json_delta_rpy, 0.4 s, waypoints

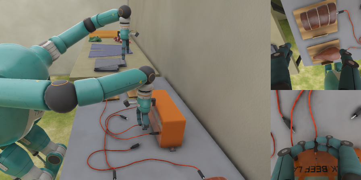R 643 -123 37, 0 -1 -100, -22 97 -1, 3, tips 0 -11 129, 12 9 130, -12 10 130. L 516 325 228, 0 0 -100, 0 -100 0, 126, tips 0 75 145, 12 -74 147, -12 -74 147. Base. Camera 635 -741 517, -4 89 -45, 100 6 3

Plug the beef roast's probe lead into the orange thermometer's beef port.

{"right": {"position": {"x": 4.6, "y": 0.7, "z": -1.0}, "rotation": {"roll": 0.0, "pitch": -0.2, "yaw": 0.9}, "grip": 0.00, "thumb": {"thumb_x": 0.0, "thumb_y": 12.6, "thumb_z": -8.2}, "index": {"index_x": 0.0, "index_y": -10.2, "index_z": -5.9}, "middle": {"middle_x": 0.0, "middle_y": -11.6, "middle_z": -6.5}}, "left": {"position": {"x": -0.1, "y": -0.2, "z": 0.1}}}
